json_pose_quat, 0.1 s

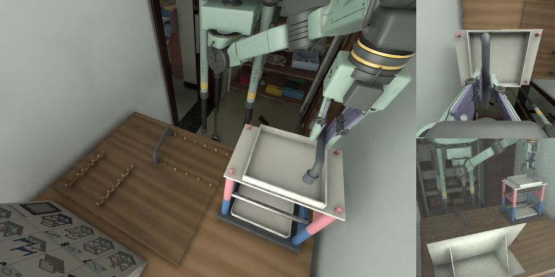R 690 339 369, -1 -1 -100, -7 -100 2, 13. Base. Camera 1006 213 643, -62 -23 -75, -34 94 0
{"arm": {"position": [0.690, 0.339, 0.369], "rotation": [0.008, 0.999, -0.034, -0.004], "gripper": 0.013}, "base": [0.000, 0.000, 0.000]}

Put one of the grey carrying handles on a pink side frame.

{"arm": {"position": [0.702, 0.390, 0.360], "rotation": [-0.002, 1.000, -0.029, -0.001], "gripper": 0.000}}
